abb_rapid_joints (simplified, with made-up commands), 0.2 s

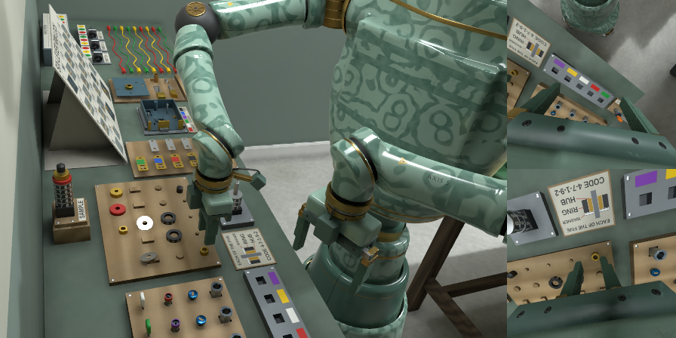R joints 82 32 -107 95 99 -81 114, 448 -155 51, -1 -1 -100, 40 92 -1, 32. L joints 85 29 -96 109 109 -99 111, 407 92 145, 0 0 -100, 1 100 0, 110. Torso joints 380. Base. Camera 935 341 688, -64 -53 -56, -71 69 15
T_ROB_R: MoveAbsJ [81.6,32.3,-106.8,95.0,98.6,-80.9,113.9], v10, fine, tool0;
T_ROB_R: g_MoveTo 32.2;
T_ROB_L: MoveAbsJ [85.2,29.3,-96.2,109.0,108.5,-99.0,110.9], v10, fine, tool0;
T_ROB_L: g_MoveTo 110.0;
Set_torso [379.5];
Set_base [0.0,0.0,0.0];

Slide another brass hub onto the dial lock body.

T_ROB_R: MoveAbsJ [80.3,30.8,-106.5,92.4,97.5,-79.8,112.8], v80, fine, tool0;
Set_base [0.0,-0.1,0.0];
